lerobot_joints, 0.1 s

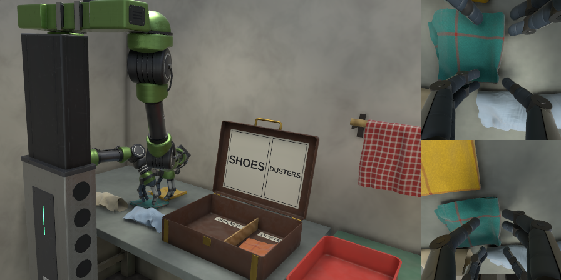R joints -27 18 64 43 -70 111, 492 79 838, -12 5 -99, -5 -100 -5, 38, tips 0 -28 145, 12 27 146, -12 27 147. L joints -15 -13 101 36 -74 93, 395 83 838, 15 4 -99, -5 -100 -5, 38, tips 0 28 146, 12 -27 146, -12 -27 147. Torso joints 744. Base. Camera -783 -1074 1532, 80 56 -23, 58 -81 5
{"right_j1.pos": -26.6, "right_j2.pos": 17.9, "right_j3.pos": 64.2, "right_j4.pos": 42.8, "right_j5.pos": -69.7, "right_j6.pos": 110.9, "right_grip.pos": 30, "right_thumb_x.pos": 0.0, "right_thumb_y.pos": -28.0, "right_thumb_z.pos": 145.4, "right_index_x.pos": 11.5, "right_index_y.pos": 27.0, "right_index_z.pos": 146.4, "right_middle_x.pos": -11.5, "right_middle_y.pos": 26.9, "right_middle_z.pos": 146.5, "left_j1.pos": -15.1, "left_j2.pos": -12.9, "left_j3.pos": 100.8, "left_j4.pos": 36.2, "left_j5.pos": -74.5, "left_j6.pos": 93.2, "left_grip.pos": 30, "left_thumb_x.pos": 0.0, "left_thumb_y.pos": 28.4, "left_thumb_z.pos": 145.7, "left_index_x.pos": 11.5, "left_index_y.pos": -27.0, "left_index_z.pos": 146.3, "left_middle_x.pos": -11.5, "left_middle_y.pos": -26.8, "left_middle_z.pos": 146.7, "t1.pos": 744.5, "forward.pos": 0.0, "left.pos": 0.0, "turn_left.pos": 0.0}

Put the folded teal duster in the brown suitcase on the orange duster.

{"right_j1.pos": -26.2, "right_j2.pos": 19.0, "right_j3.pos": 59.2, "right_j4.pos": 44.4, "right_j5.pos": -66.8, "right_j6.pos": 107.6, "right_grip.pos": 30, "right_thumb_x.pos": 0.0, "right_thumb_y.pos": -28.1, "right_thumb_z.pos": 145.3, "right_index_x.pos": 11.5, "right_index_y.pos": 27.1, "right_index_z.pos": 146.4, "right_middle_x.pos": -11.5, "right_middle_y.pos": 27.5, "right_middle_z.pos": 146.4, "left_j1.pos": -15.3, "left_j2.pos": -11.8, "left_j3.pos": 96.8, "left_j4.pos": 36.2, "left_j5.pos": -72.1, "left_j6.pos": 91.6, "left_grip.pos": 30, "left_thumb_x.pos": 0.0, "left_thumb_y.pos": 28.4, "left_thumb_z.pos": 145.6, "left_index_x.pos": 11.5, "left_index_y.pos": -27.1, "left_index_z.pos": 146.3, "left_middle_x.pos": -11.5, "left_middle_y.pos": -26.9, "left_middle_z.pos": 146.7, "t1.pos": 744.5, "forward.pos": 0.0, "left.pos": 0.0, "turn_left.pos": 0.0}
